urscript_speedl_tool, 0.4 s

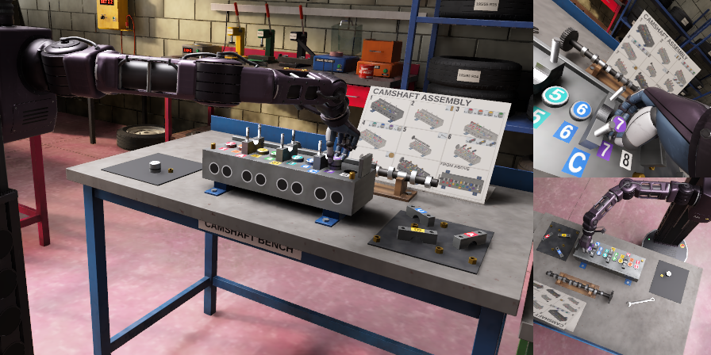R 184 316 1158, -3 100 3, 63 0 78, 24, tips 13 19 104, 21 56 105, 6 57 105, -8 35 47, -18 35 43. Base. Camera 445, 2 31 95, 100 -5 0

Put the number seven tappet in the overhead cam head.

speedl(in_tool([-0.003, -0.001, 0.023, 0.00, 0.00, 0.00]), a=5)
rq_move(225)
set_thumb([0.000, 0.000, 0.000])
set_index([0.000, 0.000, 0.000])
set_middle([0.000, 0.000, 0.000])
set_ring([0.000, 0.000, 0.000])
set_little([0.000, 0.000, 0.000])
set_base([0.000, 0.000, 0.000])
